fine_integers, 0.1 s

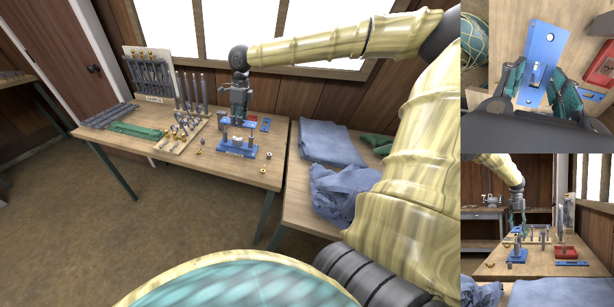R 669 -283 168, 0 0 -100, 76 -65 0, 50. Base. Head -21 42. Camera 128 -31 512, 69 -27 -67, -37 -93 0
66908,-28290,16842,28518,13160,-33,4961,0,0,0,-3746,7386

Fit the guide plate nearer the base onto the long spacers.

66832,-28305,15708,28511,13152,-24,3602,6,0,1,-3741,7387
